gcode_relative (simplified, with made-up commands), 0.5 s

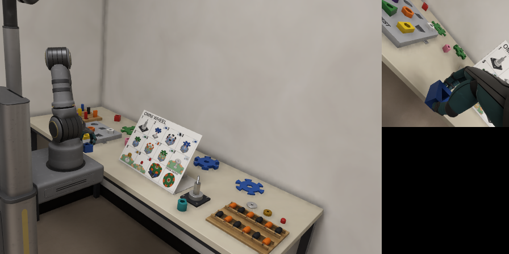R 289 212 901, 1 0 -100, 100 1 1, 32, tips 12 17 104, 17 62 105, 3 63 105. Base. Camera -576 -1106 1597, 74 58 -33, 65 -75 13

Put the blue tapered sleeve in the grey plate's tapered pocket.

G91 G1 X0.2 Y-0.6 Z0.1 A0.0 B0.0 C0.0 S18.0
M100 (thumb) -1.1 0.0 1.0
M100 (base) -4.4 16.5 0.0
